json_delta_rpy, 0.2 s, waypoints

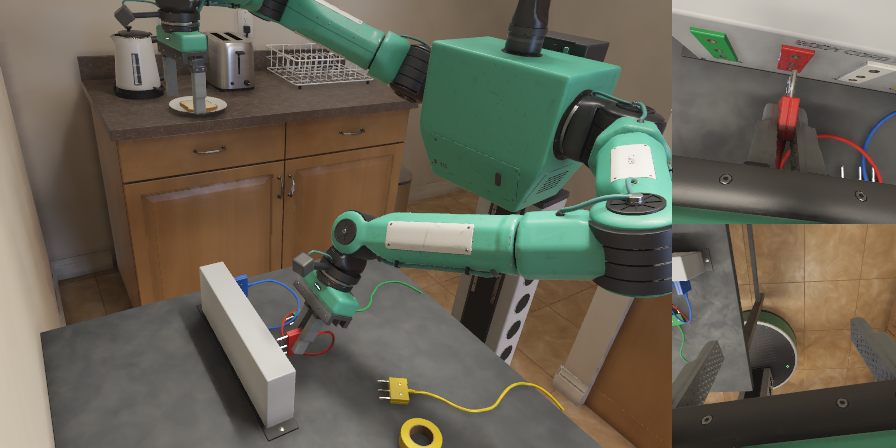R 639 -315 356, 0 0 -100, 0 -100 0, 110. L 647 83 57, 49 -7 -87, -13 -99 0, 11. Camera 1017 574 638, -57 -65 -50, -78 62 8

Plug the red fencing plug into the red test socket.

{"right": {"position": {"x": 0.6, "y": -0.6, "z": -0.2}, "rotation": {"roll": 0.0, "pitch": -0.1, "yaw": 0.0}}, "left": {"position": {"x": 2.4, "y": -0.3, "z": 0.1}, "rotation": {"roll": 0.0, "pitch": -0.1, "yaw": 0.0}, "grip": 0.00}}
